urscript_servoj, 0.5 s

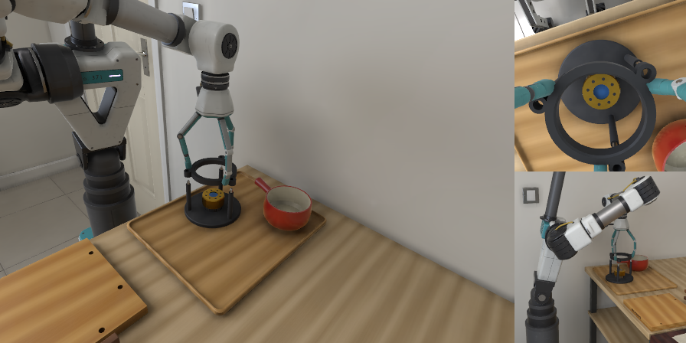R joints 136 7 -98 117 118 -73 54, 430 140 137, 1 0 -100, 65 76 0, 107, tips 0 -58 199, 51 30 200, -54 32 199. Torso joints 185. Camera 955 -234 518, -61 61 -51, 67 74 9
servoj([2.3767, 0.1157, -1.7111, 2.0420, 2.0645, -1.2783, 0.9422])
rq_move(99)
set_thumb([0.000, -0.058, 0.199])
set_index([0.051, 0.030, 0.200])
set_middle([-0.054, 0.032, 0.199])
set_torso([0.185])

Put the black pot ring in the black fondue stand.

servoj([2.3551, 0.1045, -1.7356, 2.0632, 2.0279, -1.2482, 0.9694])
rq_move(121)
set_thumb([0.000, -0.040, 0.198])
set_index([0.029, 0.017, 0.198])
set_middle([-0.031, 0.016, 0.198])
